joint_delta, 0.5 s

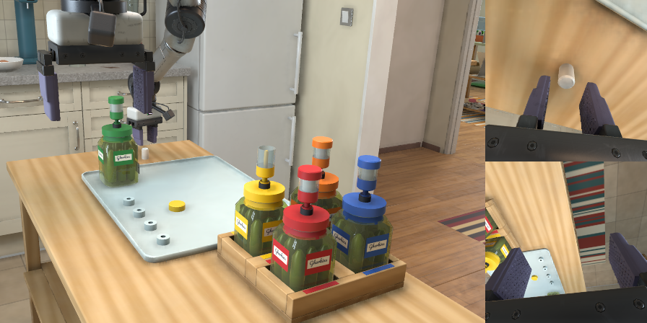R joints 57 11 -70 84 56 -98 65, 518 10 1190, 0 0 -100, 0 -100 0, 94. L joints -31 31 -115 45 -59 -51 1, -384 375 862, 1 0 -100, 26 -97 0, 38. Torso joints 676. Base. Camera 1127 -144 1330, -82 47 -32, 49 87 4

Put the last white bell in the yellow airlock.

L494448493385471543571479 B500500500
